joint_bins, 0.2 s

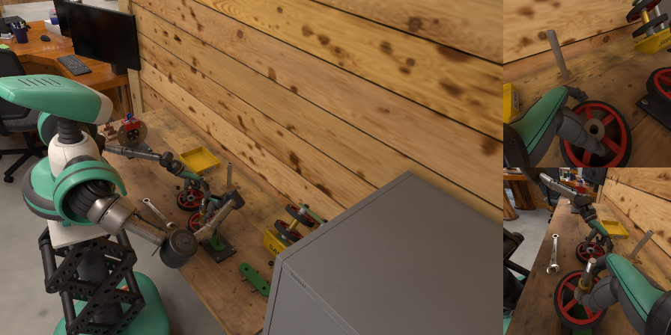R joints 55 42 -64 82 108 -73 -42, 427 -104 111, -43 12 -89, 24 97 2, 27, tips 15 24 124, 24 67 126, 6 66 125, -10 43 56, -22 41 51. L joints 18 39 -39 99 45 -40 37, 474 96 26, -6 -50 -86, -99 12 1, 96, tips 15 11 123, 23 -101 125, 6 -104 125, -10 -40 66, -21 -39 60. Torso joints 317. Base. Camera -4 -1104 1218, 43 66 -62, 87 -49 7

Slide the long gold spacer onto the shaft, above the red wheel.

135 125 131 121 130 120 129 120 128 125 128 128 132 128 128 132 128 128 127 131 128 127 131 127 126 127 124 128 131 126 239 128 126 128 128 131 128 128 130 128 128 128 128 128 128 128 128 128 128 128
